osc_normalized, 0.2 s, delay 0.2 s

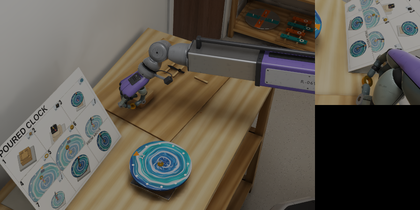R 803 44 104, 3 -2 -100, 74 68 1, 1, tips 18 32 104, 19 63 104, 6 33 75, -8 29 67, -17 31 60. Base. Camera 390 1247 1369, 18 -69 -70, -96 -27 1

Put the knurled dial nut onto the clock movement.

[-0.113, 0.144, -0.005, 0.000, 0.005, 0.391, 1.00, 0.000, 0.000, 0.000, 0.000, 0.000, 0.000, 0.000, 0.000, 0.000, 0.000, 0.000, 0.000, 0.000, 0.000, 0.000, 0.000, 0.000, 0.000]
